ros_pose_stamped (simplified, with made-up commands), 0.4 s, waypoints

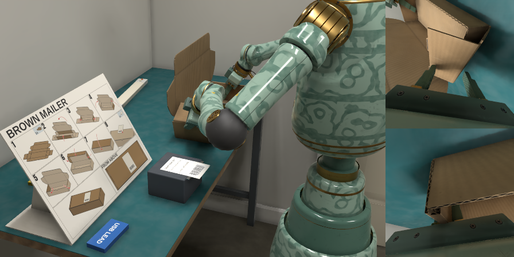R 514 -297 23, 50 5 -87, -12 99 -1, 9. L 464 96 96, 57 -54 -62, -9 71 -70, 65. Base. Camera -146 1273 688, 41 -80 -43, -89 -46 1
right_pose: {position: {x: 0.5140, y: -0.2974, z: 0.0230}, orientation: {x: -0.061, y: 0.964, z: 0.009, w: 0.259}}
right_gripper: {position: 0.0094}
left_pose: {position: {x: 0.4640, y: 0.0957, z: 0.0963}, orientation: {x: -0.155, y: 0.887, z: -0.349, w: 0.260}}
left_gripper: {position: 0.0649}
base: {forward: 0.0000, left: 0.0000, turn_left: 0.000}

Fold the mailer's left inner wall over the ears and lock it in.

right_pose: {position: {x: 0.5141, y: -0.2972, z: 0.0185}, orientation: {x: -0.062, y: 0.962, z: 0.005, w: 0.266}}
right_gripper: {position: 0.0071}
left_pose: {position: {x: 0.4678, y: 0.0636, z: 0.0797}, orientation: {x: -0.121, y: 0.932, z: -0.216, w: 0.265}}
left_gripper: {position: 0.0553}
base: {forward: 0.0000, left: -0.0001, turn_left: 0.000}
